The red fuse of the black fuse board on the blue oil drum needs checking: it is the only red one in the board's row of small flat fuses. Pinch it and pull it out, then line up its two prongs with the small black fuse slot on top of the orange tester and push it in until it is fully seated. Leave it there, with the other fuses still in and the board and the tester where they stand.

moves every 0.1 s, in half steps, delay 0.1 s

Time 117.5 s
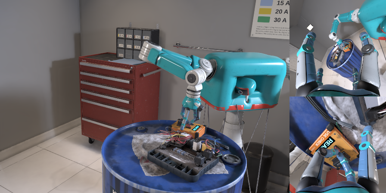C518 R554617521496600502414496551000t500493620i581500620m500505619r420500620e506547570 L676550522402509515514496599126t500573623i573500623m500427623r427500623e749595564

Rt500503501m500497501
Rt500504501m500495500
Rt500503499i504500496m500494497
Rt500507496i501500499m500488493r503500502
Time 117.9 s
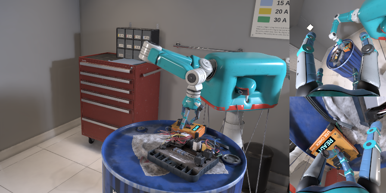C518 R554616521496600502414496551000t500495623i592500612m500507624r404500609e506546570 L677550522402509515514496599126t500573623i573500623m500427623r427500623e749595564

Rt500508496i498500502m500487493r506500505
Ri496500503
Rt500507496i496500503r505500504
R499496501i496500502r505500504
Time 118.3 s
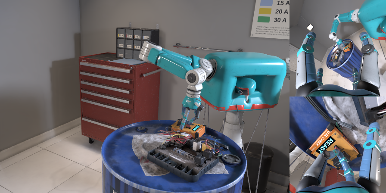C518 R554617521496600502414496551000t500497623i588500615m500505624r409500613e506546570 L677550522402509515514496599126t500573623i573500623m500427623r427500623e749595564

R499484501i497500502r506500504
R500470500i496500502r505500504
R501456499i495500503
R503450494r503500502
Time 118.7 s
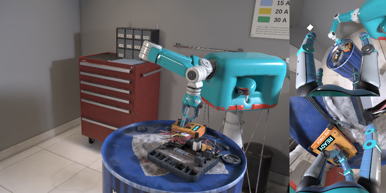C518 R553612520496600502414496551000t500496623i584500618m500505624r415500617e506546571 L676550522402509515514496599126t500573623i573500623m500427623r427500623e749595564

R503454492i495500502r501500501
R503468492
R501484496i497500501
Rt500504498m500493496r498500499
